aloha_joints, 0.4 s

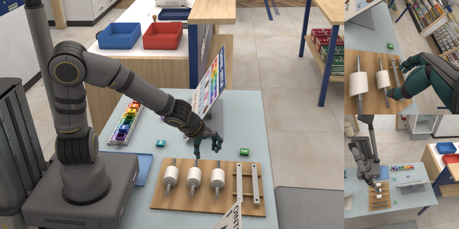R joints 80 6 94 131 35 19 -61, 413 143 999, 1 0 -100, 74 68 0, 52, tips 13 7 104, 18 71 105, 3 72 106. Torso joints 582. Base. Camera 476 -760 1682, -16 84 -51, 99 15 -5
[1.397, 0.113, 1.642, 2.295, 0.619, 0.340, -1.065, 0.65, 0.013, 0.007, 0.104, 0.018, 0.071, 0.105, 0.003, 0.072, 0.106, 0.582, 0.000, 0.000, 0.000]

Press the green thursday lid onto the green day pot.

[1.116, 0.134, 1.385, 2.260, 0.581, 0.340, -1.047, 0.65, 0.013, 0.007, 0.104, 0.018, 0.072, 0.105, 0.003, 0.072, 0.106, 0.582, 0.000, 0.000, 0.000]
